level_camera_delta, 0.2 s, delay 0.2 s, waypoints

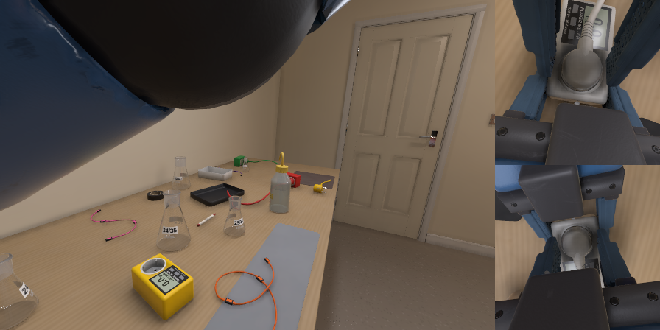R -344 257 -3, -7 95 -31, -98 0 22, 45. L -345 301 -15, 16 70 70, 97 1 -23, 64. Base. Camera 324, 1 22 97, 100 -4 0

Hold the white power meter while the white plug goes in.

R503474509500500500500 L500501500499499500490 B500500500
